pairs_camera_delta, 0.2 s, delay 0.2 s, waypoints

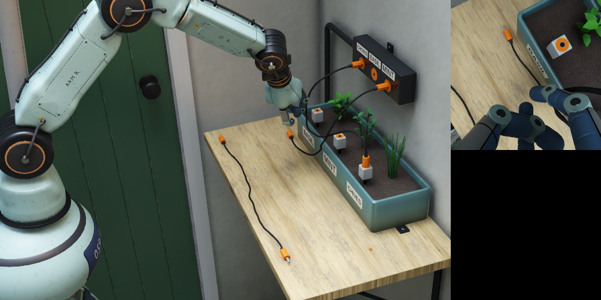R 167 -88 1659, 26 53 81, 75 42 -52, 21, tips 0 28 101, 12 7 146, -12 7 147. Camera 985, -8 -84 -54

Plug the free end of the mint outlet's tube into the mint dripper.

position x=-6 y=+1 z=+16 rotation rx=+8.3 ry=+10.3 rz=+15.2 grip=-1 thumb thumb_x=+0 thumb_y=+0 thumb_z=+1 index index_x=+0 index_y=+0 index_z=+0 middle middle_x=+0 middle_y=+0 middle_z=+0
